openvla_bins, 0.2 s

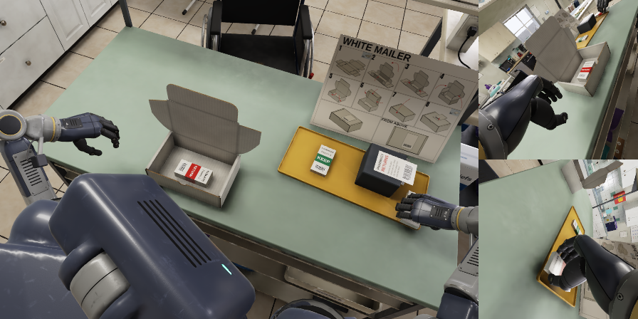R 482 164 933, 9 22 97, -92 -36 16, 44, tips 15 19 124, 20 78 125, 4 78 125, -12 73 122, -27 75 110. L -358 -32 902, 19 42 89, -86 51 -6, 33, tips 15 -22 124, 21 -71 125, 4 -71 125, -13 -71 122, -27 -73 109. Base. Camera 1753, 4 -54 -84

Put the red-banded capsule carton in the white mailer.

128 128 127 128 128 128 79 128 128 128 128 128 128 128 128 128 128 128 128 128 128 128 128 128 128 128 128 128 88 128 128 128 128 128 128 128 128 128 128 128 128 128 128 128 128 128 128
